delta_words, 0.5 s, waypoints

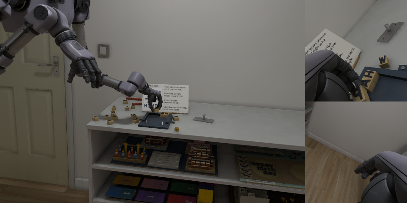R -222 213 1016, 0 100 0, 91 0 -42, 96, tips 15 -12 123, 26 105 124, 5 106 125, -16 106 122, -40 102 103. L 35 490 1673, 13 99 10, -74 16 -66, 27, tips 15 -25 124, 22 -67 125, 5 -68 125, -12 -42 57, -28 -39 51. Base. Camera 558, 1 26 97, 100 -4 0

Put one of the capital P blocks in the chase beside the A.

R right 0 tipaway 0 L right 14 down 13 away 22 tipaway 3 ccw 36 tipright 2 close 15t501492499i500505499m500504498r500500500l500500501 B500500500
